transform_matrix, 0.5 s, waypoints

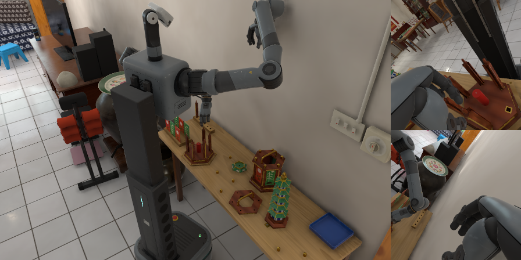R 519 -223 750, 1 -1 -100, 40 92 0, 38, tips 17 20 123, 26 74 125, 6 74 124, -13 40 67. L 427 52 202, -2 -1 -100, 82 56 -3, 10, tips 15 -28 123, 25 -65 125, 6 -44 67, -13 -41 60. Base. Camera -812 -994 1345, 60 54 -59, 65 -76 -4
right matrix: -0.916 0.401 0.007 0.519 0.401 0.916 -0.005 -0.223 -0.008 -0.002 -1.000 0.750; gripper: 0.038; thumb: 0.017 0.020 0.123; index: 0.026 0.074 0.125; middle: 0.006 0.074 0.124; ring: -0.013 0.040 0.067
left matrix: -0.565 0.825 -0.024 0.427 0.825 0.565 -0.011 0.052 0.004 -0.026 -1.000 0.202; gripper: 0.010; thumb: 0.015 -0.028 0.123; index: 0.025 -0.065 0.125; middle: 0.006 -0.044 0.067; ring: -0.013 -0.041 0.060
base: 0.000 0.000 0.000

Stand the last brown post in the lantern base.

right matrix: -0.916 0.401 0.007 0.520 0.401 0.916 -0.006 -0.222 -0.009 -0.003 -1.000 0.750; middle: 0.006 0.073 0.124; ring: -0.013 0.040 0.066
left matrix: -0.962 0.272 -0.020 0.487 0.272 0.962 -0.003 0.122 0.018 -0.008 -1.000 0.222; gripper: 0.012; thumb: 0.016 -0.026 0.124; index: 0.025 -0.066 0.125; middle: 0.006 -0.044 0.075; ring: -0.013 -0.040 0.066
